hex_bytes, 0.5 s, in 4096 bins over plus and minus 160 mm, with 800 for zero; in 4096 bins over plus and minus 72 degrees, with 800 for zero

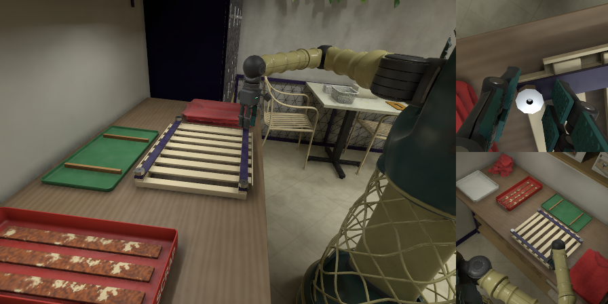R 114 391 970, 0 100 1, -57 1 -82, 36. Base. Camera 457, 4 49 87, 100 -8 0

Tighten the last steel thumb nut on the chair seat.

7FD8027FF7FD7FB452AD6800800800
